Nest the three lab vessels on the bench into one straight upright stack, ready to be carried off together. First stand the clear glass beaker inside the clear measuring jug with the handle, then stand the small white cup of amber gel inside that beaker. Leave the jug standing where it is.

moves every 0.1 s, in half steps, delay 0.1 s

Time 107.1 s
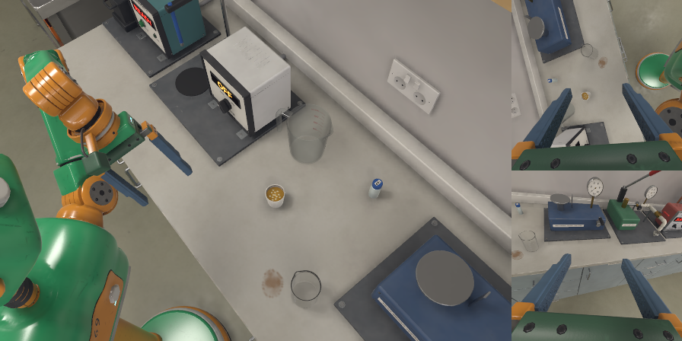C561 R472678213584550523533486407080e396692193 L457657329541590484416531455080e406633372

hold
R500504500 L499506502
R500518500e500518500 L499518502e500518500
R499534502e501534498 L500534500e501534498
R499548502e500548500 L500546500e500546500
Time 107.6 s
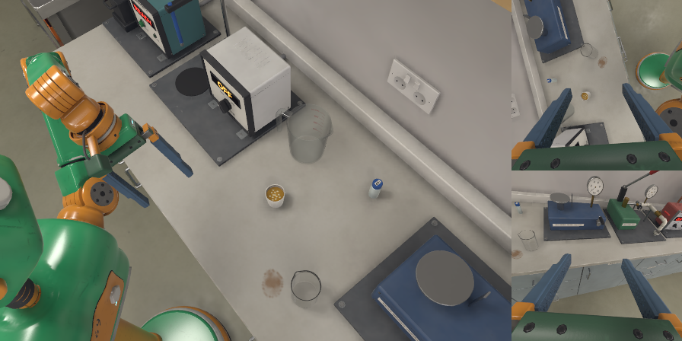C561 R472680213584550523533486407080e396693194 L456660329541590484416531455080e406634373

R500556500e497554507 L500556500e500552504
R500554500e498552506 L499554502e500550504
R499546502e499546502 L499546502e499546502
R499540502e501540498 L499540502e500542500
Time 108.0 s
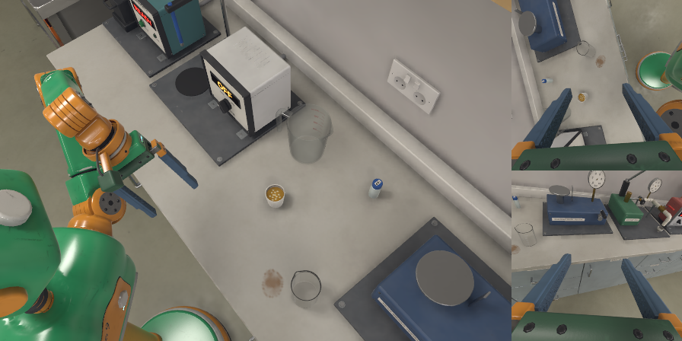C561 R472690213584550523533486407080e396704195 L457669329541590484416531455080e406644373

R497540501e501540498 L498542499e500542500
R498538499e501538496 L498540499e499540497
R500528500e504530491 L500528500e498534493
hold
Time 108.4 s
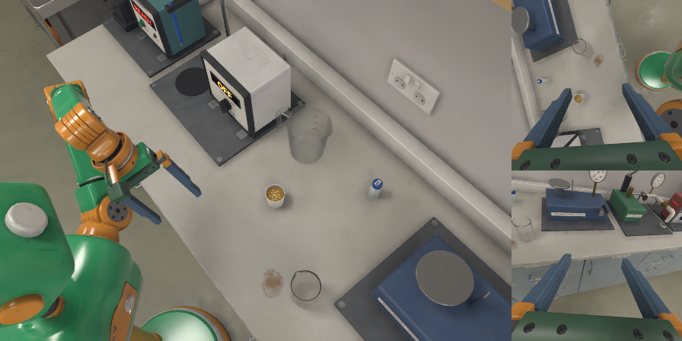C561 R472698213584550522533486407080e396712194 L456678329541590484416531455080e406653373

hold
hold
hold
R499502502 L499502502
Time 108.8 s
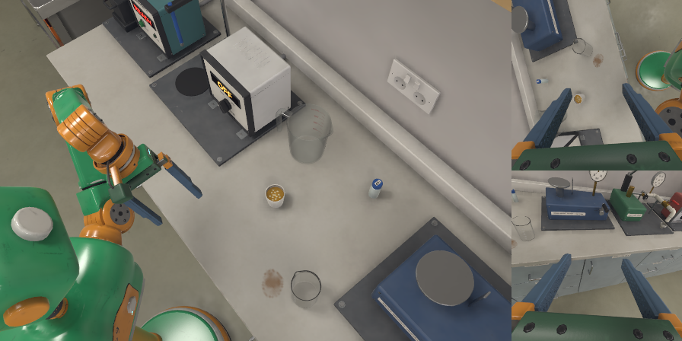C561 R472700213584550523533486407080e396714193 L457679329541590484416531455080e406655372

hold
L507502505498496499500
L520506516492490499500
L536512529484480498500
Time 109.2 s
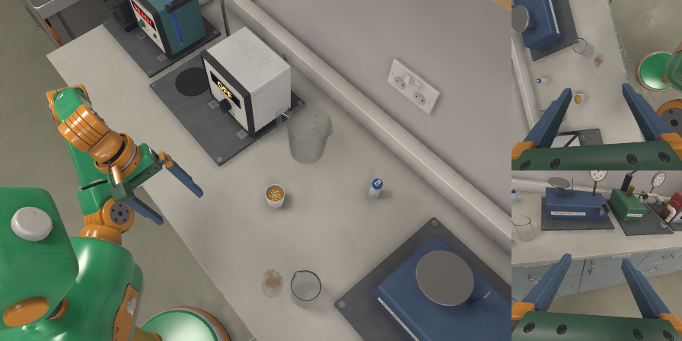C561 R472700213584550523533486407080e396714193 L457679330542590484417531454080e406655372

L555520540477470498500
L574534549472462500500
L587552552470458501500e548564537
L595570544471458504500e559576535
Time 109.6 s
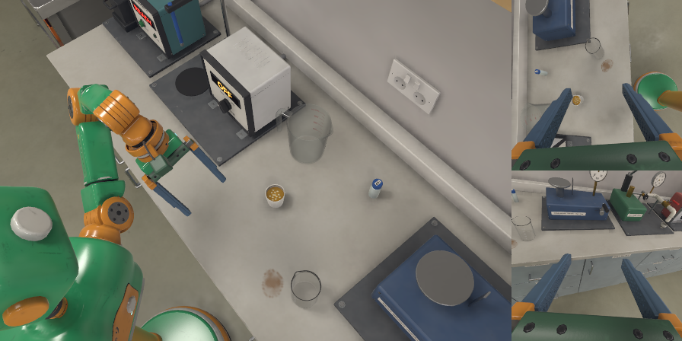C561 R472700213584550523534486407080e396714193 L470685339546586478430520432080e411663378

L599588526474460505500e572580525
L599600503480464507500e575580515
L592606477485470507500e584576499
Re500498500 L583604450490478505500e586572487
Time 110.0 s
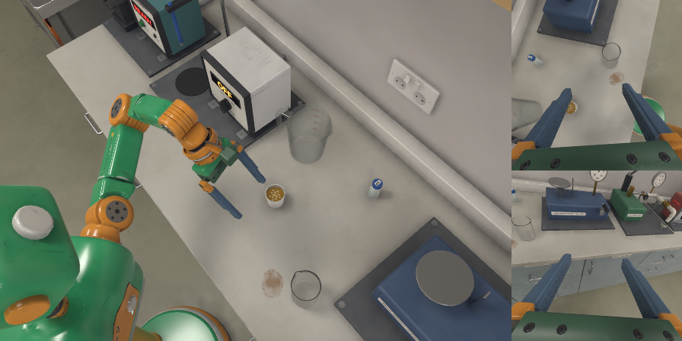C561 R472700214584550523533486407080e396714193 L490704343547584474450502414080e425679384

L572596429496486500500e586560475
L560580414500494496500e578548467
L544564410500498494500e570540462
L530548413499502491500e557532462
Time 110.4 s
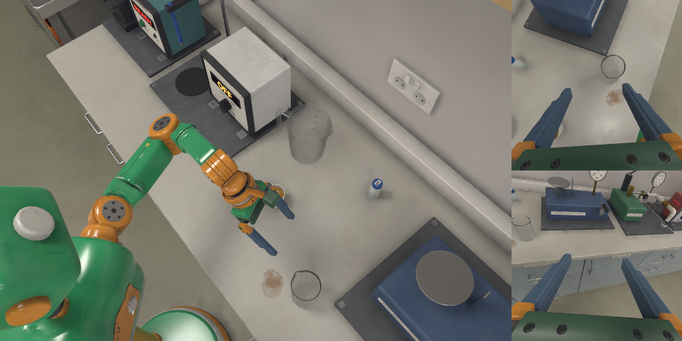C561 R472700214583550522533486407080e396714193 L503721331547584475457497410080e443692379

L517534425500506489500e542522467
L508522443499506491500e528516476
L502510467500504494500e516510487
L501504485e509502493
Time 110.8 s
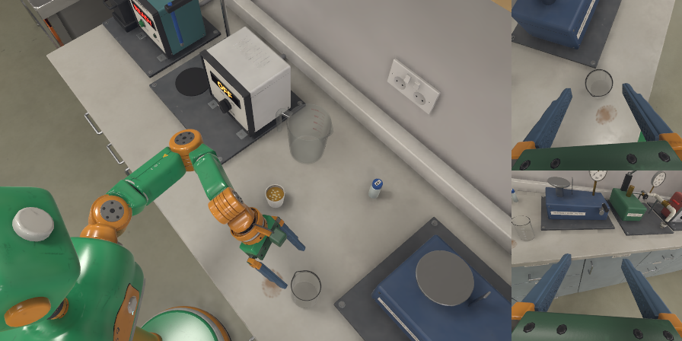C561 R472700213584550522533486407080e396714193 L508730315551582473454500411080e453697372

hold
L497500501498500499500
hold
L500502500500500500460
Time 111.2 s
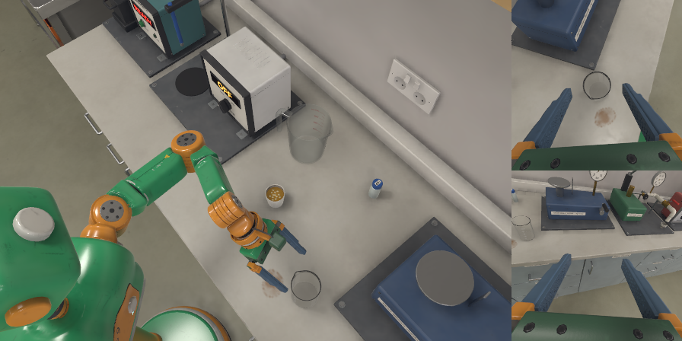C561 R472700213583550523533486407080e396714193 L509730313552581473454500411080e454697371

L508520495500500500460
L519540490500500500460
L524558488500500500472
L524562488
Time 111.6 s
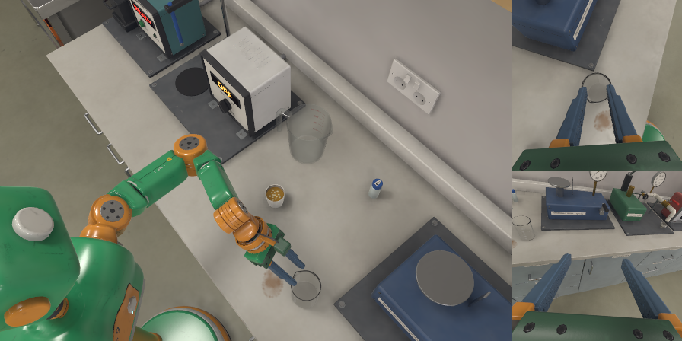C561 R472700213584550523533486407080e396714193 L511736312552581473454500411022e455699370

L519554490
L511540493
L503520497
hold
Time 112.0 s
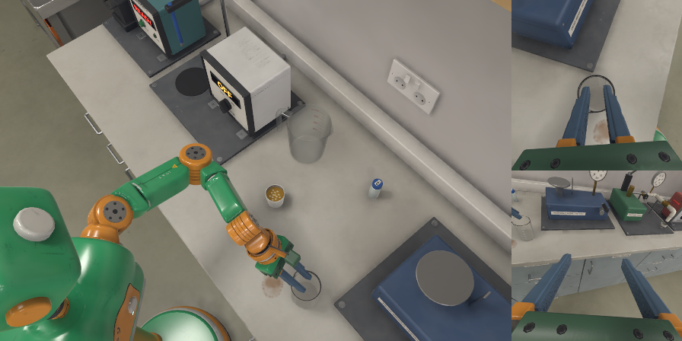C561 R472700213583550523533486407080e396714193 L515746310552581473454500411021e456704367

hold
L499500502
L501502503
L506518502
L510532502
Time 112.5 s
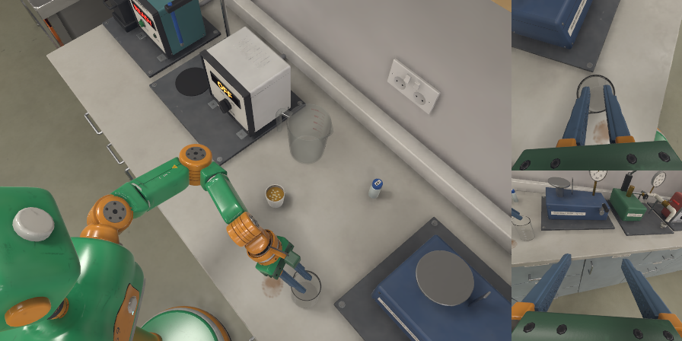C561 R472700213584550523533486407080e396714193 L515746310552581473454500411021e455705367

L508536501
L502532501
L497520501
hold
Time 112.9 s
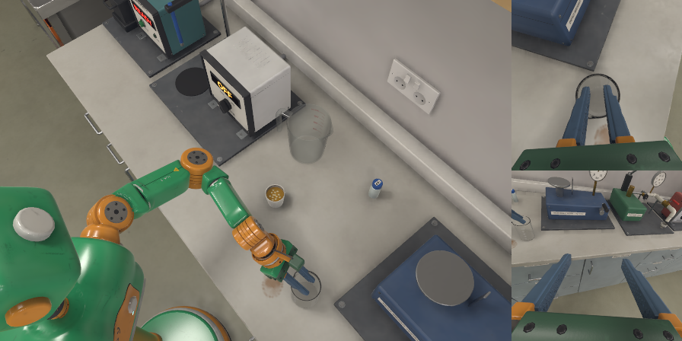C561 R472700213583550523533486407080e396714193 L517752310552581473454500411021e455708366

hold
hold
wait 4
L497500501498500499522
L497502501
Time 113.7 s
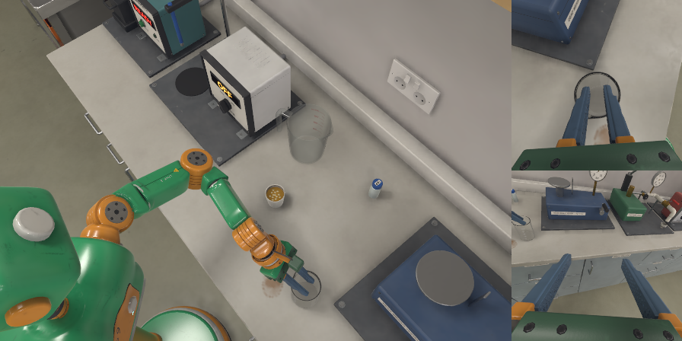C561 R472700213584550523533486407080e396714193 L517754310552581473454501411021e455708366

hold
hold
hold
L497496503
L497474507502498501500
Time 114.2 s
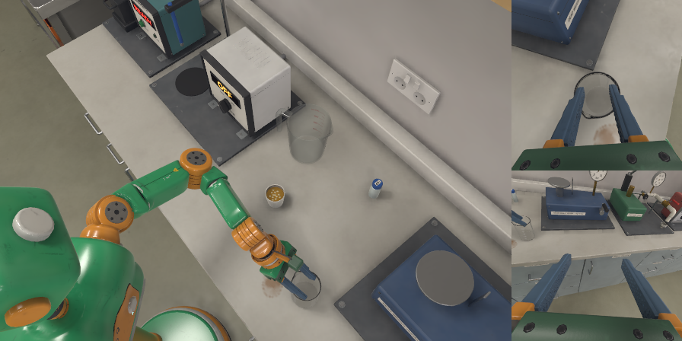C561 R472700213584550523533486407080e396714193 L517754310552581472454500411038e454708367

L501446515500494500500
L504430542500484500500
L504426568500476500500
L506428588500468500500
